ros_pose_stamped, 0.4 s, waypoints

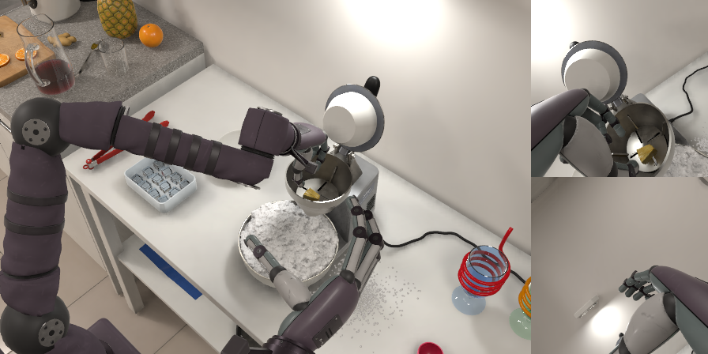R 336 -181 606, 59 81 1, 77 -57 29, 114, tips 15 -24 137, 21 109 141, 4 109 141, -13 110 136, -28 111 118. L 648 51 269, 9 1 -100, -100 -5 -9, 22, tips 15 -13 140, 15 -65 140, 6 -35 80, -9 -32 70, -22 -31 63. Camera 6 -438 1175, 47 46 -75, 68 -73 -1
right_pose: {position: {x: 0.3362, y: -0.1806, z: 0.6059}, orientation: {x: -0.575, y: -0.409, z: -0.673, w: 0.223}}
right_gripper: {position: 0.1142}
right_thumb: {thumb_x: 0.0151, thumb_y: -0.0244, thumb_z: 0.1374}
right_index: {index_x: 0.0211, index_y: 0.1092, index_z: 0.1406}
right_middle: {middle_x: 0.0039, middle_y: 0.1095, middle_z: 0.1405}
right_ring: {ring_x: -0.0126, ring_y: 0.1100, ring_z: 0.1359}
right_little: {little_x: -0.0281, little_y: 0.1111, little_z: 0.1182}
left_pose: {position: {x: 0.6481, y: 0.0513, z: 0.2685}, orientation: {x: -0.723, y: 0.690, z: -0.029, w: 0.032}}
left_gripper: {position: 0.0224}
left_thumb: {thumb_x: 0.0151, thumb_y: -0.0128, thumb_z: 0.1399}
left_index: {index_x: 0.0152, index_y: -0.0653, index_z: 0.1404}
left_middle: {middle_x: 0.0063, middle_y: -0.0351, middle_z: 0.0797}
left_ring: {ring_x: -0.0087, ring_y: -0.0324, ring_z: 0.0701}
left_little: {little_x: -0.0218, little_y: -0.0312, little_z: 0.0626}

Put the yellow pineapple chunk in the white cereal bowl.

right_pose: {position: {x: 0.3363, y: -0.1808, z: 0.6059}, orientation: {x: -0.574, y: -0.409, z: -0.673, w: 0.223}}
left_pose: {position: {x: 0.6556, y: 0.0514, z: 0.2367}, orientation: {x: -0.740, y: 0.672, z: -0.017, w: 0.019}}
left_gripper: {position: 0.0176}
left_thumb: {thumb_x: 0.0150, thumb_y: -0.0172, thumb_z: 0.1399}
left_index: {index_x: 0.0152, index_y: -0.0666, index_z: 0.1407}
left_middle: {middle_x: 0.0063, middle_y: -0.0351, middle_z: 0.0805}
left_ring: {ring_x: -0.0087, ring_y: -0.0314, ring_z: 0.0701}
left_little: {little_x: -0.0218, little_y: -0.0322, little_z: 0.0626}
